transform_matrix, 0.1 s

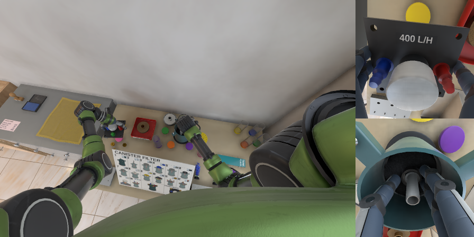R 438 -136 101, -4 3 -100, -98 17 4, 30, tips 0 -31 154, 12 16 156, -12 15 157. L 562 286 111, 0 0 -100, -26 -97 0, 113, tips 0 64 146, 12 -66 147, -12 -66 147. Base. Head -14 63. Camera 95 -14 984, 44 -11 -89, -25 -97 0
right matrix: -0.171 -0.985 -0.039 0.438 -0.985 0.170 0.028 -0.136 -0.021 0.043 -0.999 0.101; gripper: 0.030; thumb: 0.000 -0.031 0.154; index: 0.012 0.016 0.156; middle: -0.012 0.015 0.157
left matrix: 0.965 -0.261 0.000 0.562 -0.261 -0.965 0.003 0.286 -0.001 -0.002 -1.000 0.111; gripper: 0.113; thumb: 0.000 0.064 0.146; index: 0.012 -0.066 0.147; middle: -0.012 -0.066 0.147
base: 0.000 0.000 0.000
head: -0.250 1.097

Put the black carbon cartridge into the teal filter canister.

right matrix: -0.171 -0.985 -0.040 0.439 -0.985 0.170 0.029 -0.136 -0.022 0.044 -0.999 0.102; gripper: 0.035; thumb: 0.000 -0.036 0.154; middle: -0.012 0.016 0.157
left matrix: 0.965 -0.261 -0.001 0.563 -0.261 -0.965 0.003 0.286 -0.002 -0.003 -1.000 0.112; gripper: 0.098; thumb: 0.000 0.019 0.146; index: 0.012 -0.030 0.149; middle: -0.012 -0.030 0.149
head: -0.249 1.097
